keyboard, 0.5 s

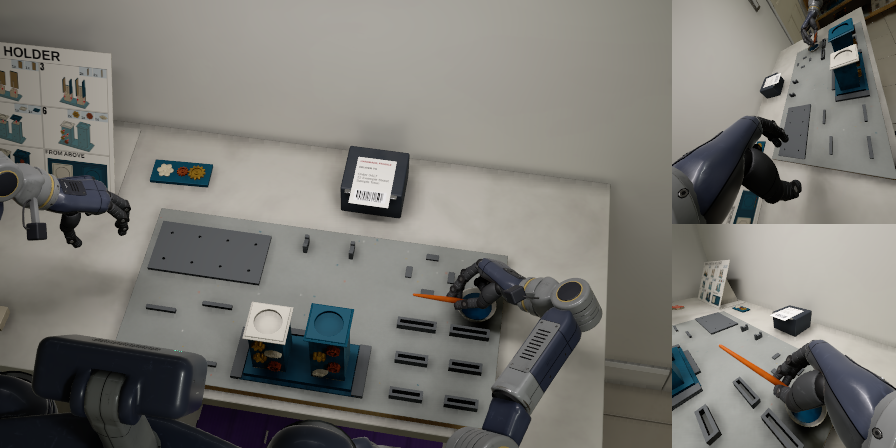R 191 1545 946, -65 76 -5, -24 -14 96, 3, tips 15 37 124, 24 55 126, 6 55 125, -10 42 57, -20 38 53. L -425 1399 992, 0 100 1, -91 0 -42, 60, tips 14 -9 124, 24 -84 125, 6 -84 125, -10 -40 66, -21 -39 60. Base. Camera 1621, -1 81 58, 100 2 0

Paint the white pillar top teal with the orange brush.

R> a9 s3 x3 L> x1
